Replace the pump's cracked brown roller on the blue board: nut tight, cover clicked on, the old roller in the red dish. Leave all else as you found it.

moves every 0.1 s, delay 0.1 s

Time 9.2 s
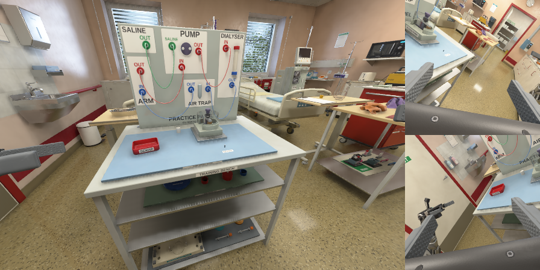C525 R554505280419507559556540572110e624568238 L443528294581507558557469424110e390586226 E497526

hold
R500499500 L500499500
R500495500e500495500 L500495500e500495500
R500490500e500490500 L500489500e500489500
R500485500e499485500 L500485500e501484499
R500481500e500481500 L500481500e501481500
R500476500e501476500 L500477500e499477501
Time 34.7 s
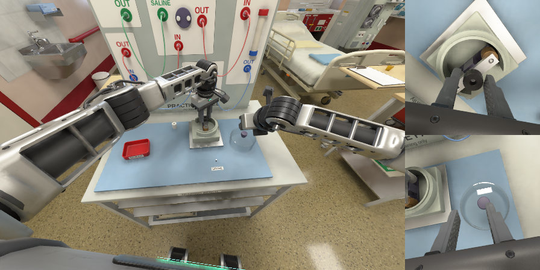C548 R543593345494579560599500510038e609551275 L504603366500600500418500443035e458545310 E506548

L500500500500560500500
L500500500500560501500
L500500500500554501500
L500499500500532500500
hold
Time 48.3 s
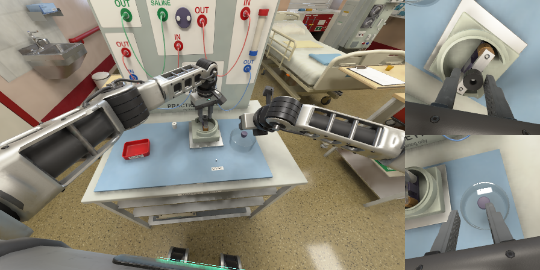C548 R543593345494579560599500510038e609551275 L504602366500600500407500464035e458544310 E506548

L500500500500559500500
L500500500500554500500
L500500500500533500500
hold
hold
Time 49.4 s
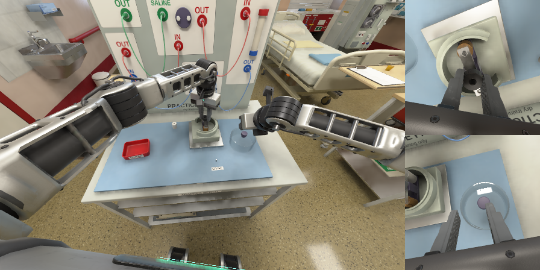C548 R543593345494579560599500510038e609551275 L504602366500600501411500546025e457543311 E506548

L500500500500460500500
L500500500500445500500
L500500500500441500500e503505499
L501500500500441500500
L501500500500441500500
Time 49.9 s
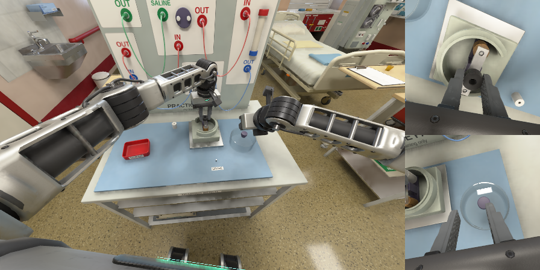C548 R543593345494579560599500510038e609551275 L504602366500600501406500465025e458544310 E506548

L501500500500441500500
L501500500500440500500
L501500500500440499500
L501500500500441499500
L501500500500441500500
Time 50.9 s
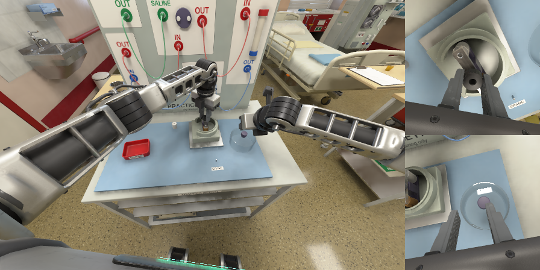C548 R543593345494579560599500510038e609551275 L504602366500600500584500446025e459547310 E506548

L501500501500440500500
L501500501501440499500
L501500501501441500500
L501500501500441500500
L500500501500440499500
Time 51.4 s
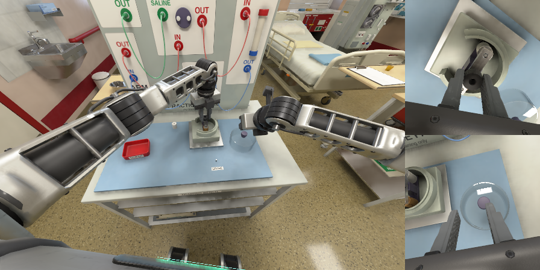C548 R543593345494579560599500510038e609551275 L504602366500600500585500552025e460548309 E506548

L500500501500440500500
L500500501500441500500
L500500501501441500500e503506498
L500499501500440500500
L500499501500440500500
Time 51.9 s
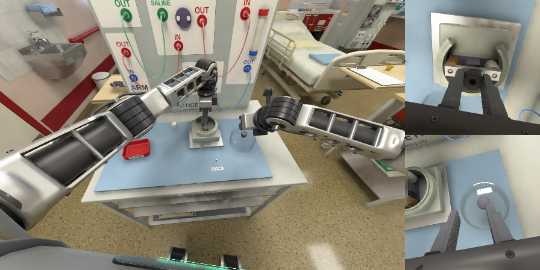C548 R543593345494579560599500510038e609551275 L504602366500600500491500600025e461550308 E506548

L500500500500456500500
L500500500500480500500
hold
hold
L500500500500500500510
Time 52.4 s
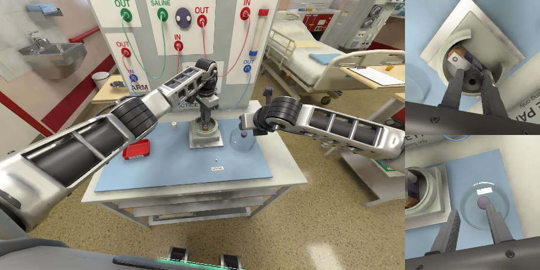C548 R543593345494579560599500510038e609551275 L504602366500600500443500582025e462551308 E506548

hold
hold
hold
L500500500500506500500
L500500500500527500500
L500500500500548500500
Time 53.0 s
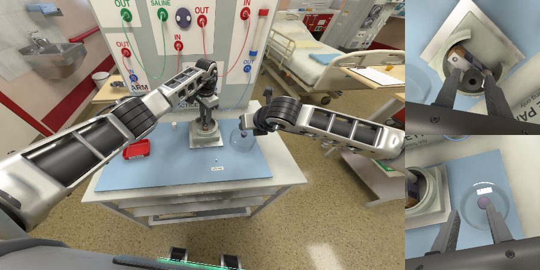C548 R543593345494579560599500510038e609551275 L504602366500600500446500584035e462551308 E506548

L500500500500558500500
L500500500500560500500
L500500500500559500500
L500500500500559500500
L500499500500560500500
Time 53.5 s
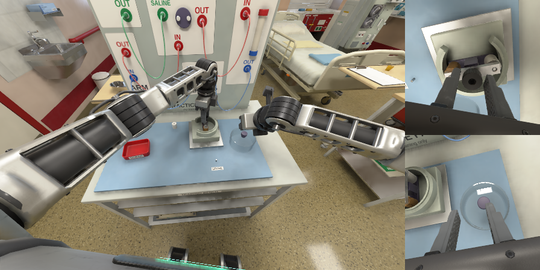C548 R543593345494579560599500510038e609551275 L504602366500600500543500591035e460549309 E506548

L500500500500560500500e499499500
L500500500500559500500
L500500500500559500500
L500500500500560500500
L500500500500560500500
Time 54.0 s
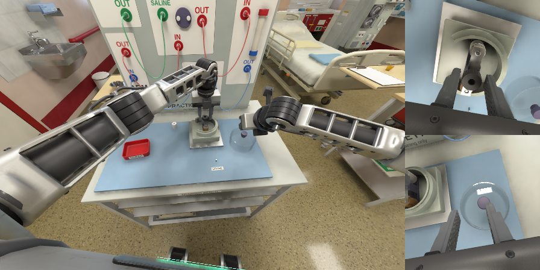C548 R543593345494579560599500510038e609551275 L504602366500600500600500502035e460547309 E506548

L500500500500559500500
L500500500500559500500
L500500500500560500500
L500500500500560500500
L500500500500559500500
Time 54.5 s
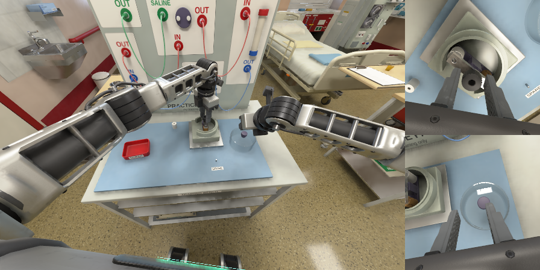C548 R543593345494579560599500510038e609551275 L504602366500600500545500411035e459546310 E506548

L500500500500559500500
L500500500500560500500e500500501
L500500500500560500500
L500500500499559500500
L500499501500559500500
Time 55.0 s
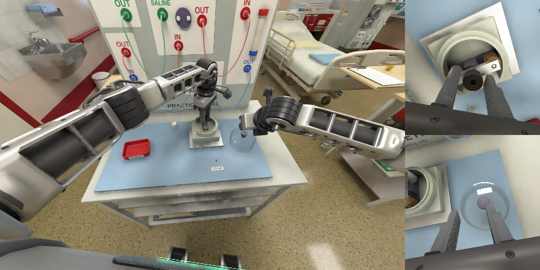C548 R543593345494579560599500510038e609551275 L504602366500600501440500420035e458545310 E506548

L500500500500560500500
L500500500500560500500
L500500500500559500500
L500500500500553500500
L499500500500532500500
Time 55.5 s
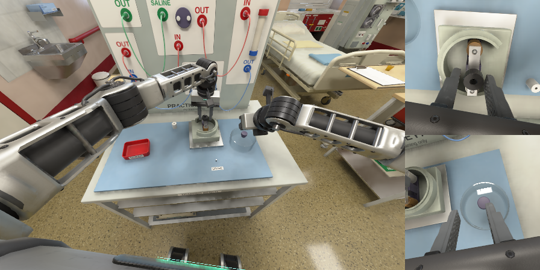C548 R543593345494579560599500510038e609551275 L504602366500600500402500519035e458543311 E506548

L500500500500511500500
L500500500
hold
L500500500500500500465
hold
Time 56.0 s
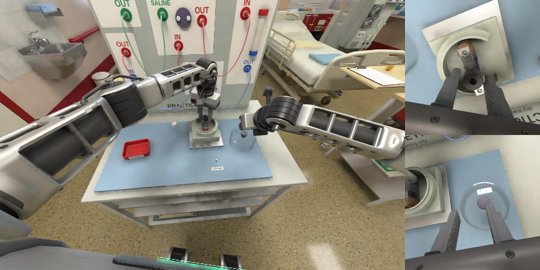C548 R543593345494579560599500510038e609551275 L504602366500600500411500546035e457543311 E506548

hold
hold
L500500500500494500500
L500500500500473500500
L500500500500452500500e502505499
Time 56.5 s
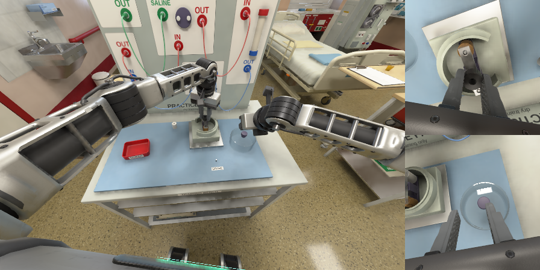C548 R543593345494579560599500510038e609551275 L504602366500600500408500538024e458543311 E506548

L500500500500442500500
L501500500500440500500
L501499500500441500500
L501499500500441500500
L501499500500440500500
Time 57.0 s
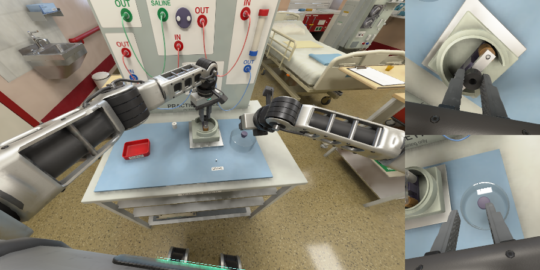C548 R544593345494579560599500510038e609551275 L504602366500600500422500437024e458544310 E506548

L501499500500440500500
L501499500500441500500
L501499500500441500500
L501499500500440500500
L501499500500440499500e502506499
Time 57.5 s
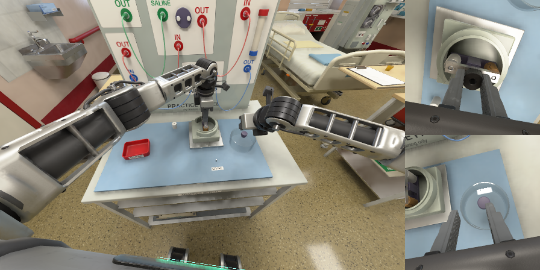C548 R543593345494579560599500510038e609551275 L504602366500600500522500403024e458545310 E506548

L502499501500441499500
L501499501500441500500
L501498501500440500500
L501498501500440500500
L501498501500441500500
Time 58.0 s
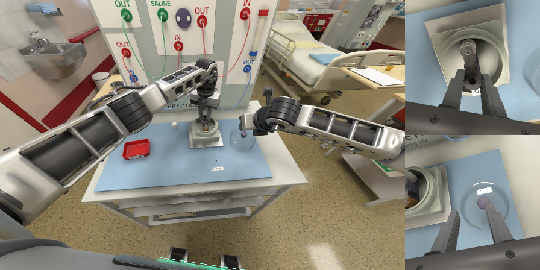C548 R543593345494579560599500510038e609551275 L504602366500600499597500477024e459547309 E506548

L501498501501441500500
L501498501501440500500
L501498501500440500500
L500498501500440500500
L500500501501441500500e501507498
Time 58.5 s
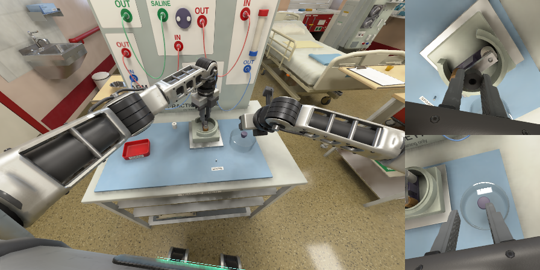C548 R543593345494579560599500510038e609551275 L504601366500600500563500578024e460548309 E506548

L500500500500441500500
L500500500500440500500
L500499500500440500500
L500500500500446500500
L500500500500468500500
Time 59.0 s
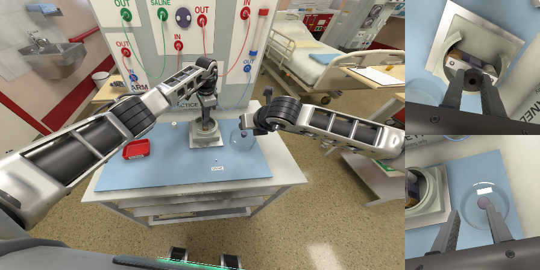C548 R543592345494579560599500510038e609551275 L504601366500600501459500591024e461550308 E506548

L500500500500489500500
hold
hold
R500500500500500500496 L500491500
L499481500500501500500
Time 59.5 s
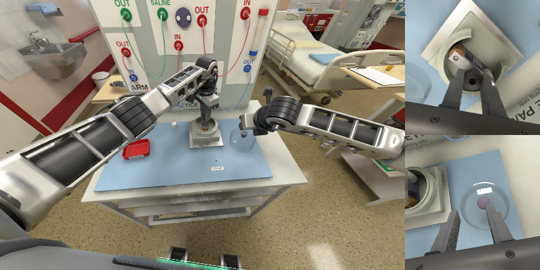C548 R543592345494579560599500510038e609551275 L504601366500600500443500582024e461551308 E506548

L496474499500506500500
L491476498500513500500
L483490496500525500500
L476506494500537500500
L471519492499545500500e468519496
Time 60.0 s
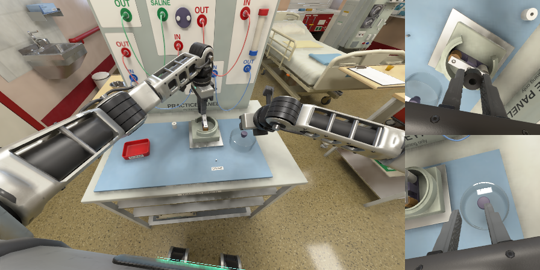C548 R543592345494579560599500510034e609551275 L499591365500600501468499595024e455549310 E506548

L468524491499549500500e466520493
L468526491500551500500
R498500501 L468526491500551500500
R490501504 L468526491500551500500
R480502509 L468526492500551500500
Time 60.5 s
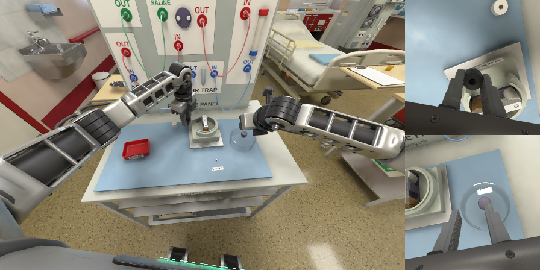C548 R543593345494579560599500510034e609551275 L482605360501600500557500582024e436558306 E506548

R469503515 L468525492500551500500
R460504519 L469525491500551500500
R454504521 L469525492500550500500
R452504522 L470525492500548500500
R453504522 L475523493500541500500
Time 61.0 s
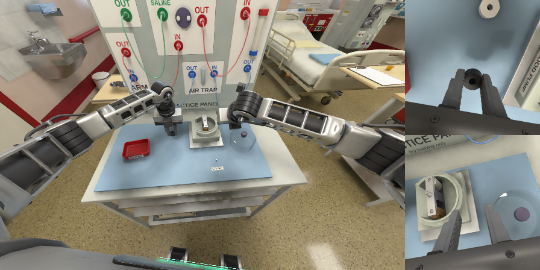C548 R523595354494580560599500510034e593554287 L464619355500600500600500502024e420561300 E506548

R456504520 L482520495500531500500
R465503516 L490515497500518500500
R475502511 L495511499500508500500
R487501506
hold
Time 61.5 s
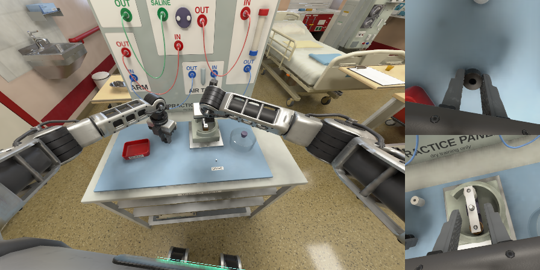C548 R504596363494580560599500510034e571555295 L457627353500600499593499463024e414562297 E506548

L501501500
hold
L501501500500500500512
hold
hold
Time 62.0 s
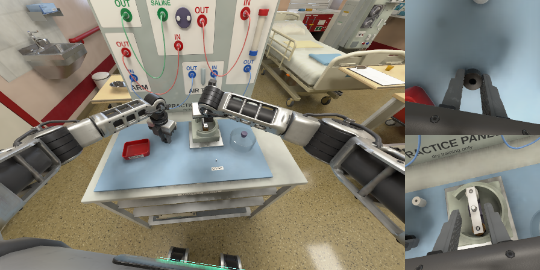C548 R503596363494579560599500510034e570555295 L457627353500600500593500463035e414562297 E506548

hold
R500501500 L500499500
R500505500 L500494501
R500511500 L500488502502499500500
R500515500 L500484506505496499500
R500516500 L500484511509493499500
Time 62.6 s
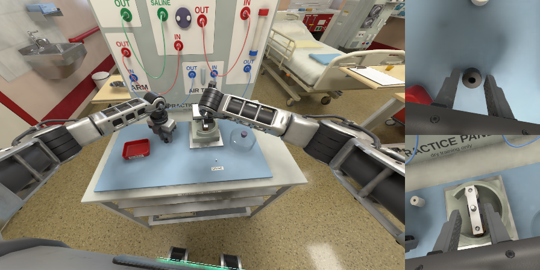C548 R503599363494579560599500510034e570556295 L458625354500600501593500463036e414561297 E506548

R500514500 L501486518514489498500
R501510500 L502488522519487497500
R500505500 L501489524521485497500
R500502500 L501489525521484497500
L501490525521484497500
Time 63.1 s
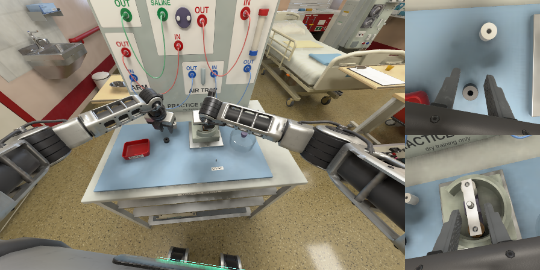C548 R504605363494579560599500510034e570558294 L458617363501596529599504484036e409561294 E506548

L500490523520486497500
L500492518516489497500
L500494513511492498500
L500497507506495499500
hold
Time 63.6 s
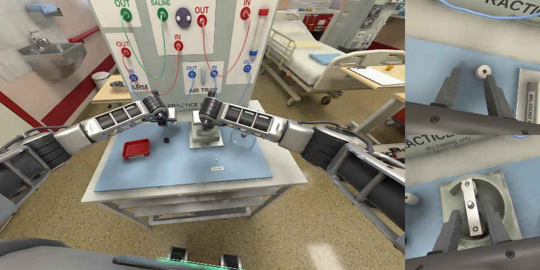C548 R504605363494579560599500510034e570559294 L458613374495582557600500508036e409564293 E506548

hold
hold
R500500500500500500466 L500501500500500501495
hold
L500500500500500500500
hold
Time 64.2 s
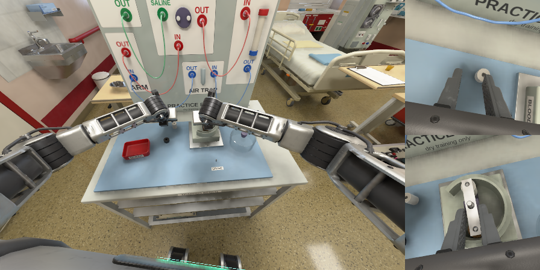C548 R503605363494579560599500510015e570559294 L458613375494581559599500510031e410564292 E506548

R500497500
R500493500
R500486500e502490504
R500479500
R506476500
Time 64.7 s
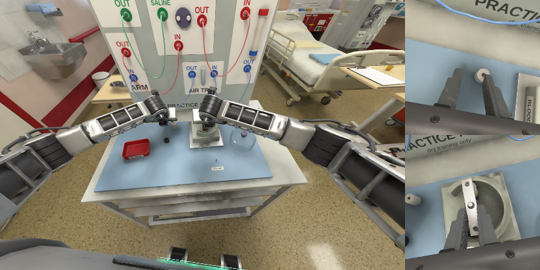C548 R503602363494579560599500510014e570557294 L458612375494581559599500510031e410564292 E506548

R516478501
R531487502 L503496499
R545498503 L510489497
R555508503 L523482493
R559513503 L537479488
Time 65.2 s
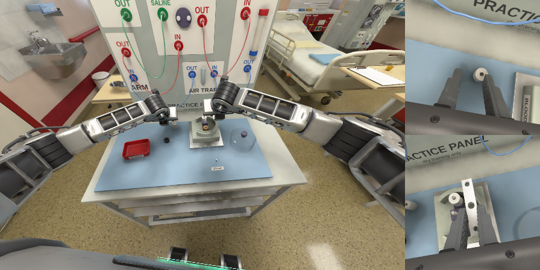C548 R516594364494579561599500510014e581553293 L460610374494581559599500510031e410564293 E506548

R559514503 L547478484
R558514503 L552479482
R552513503 L555480482
R541510502 L556480482e537485520
R525506501 L550486483e534478520
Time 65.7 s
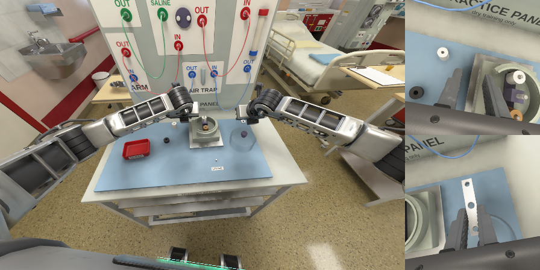C548 R547601365493579560599500510014e601554281 L485599366494581559599500510031e425564300 E506548

R510502500 L540495486e529482515
L528506490e521491508
R500499501 L515512495
L506512498
hold
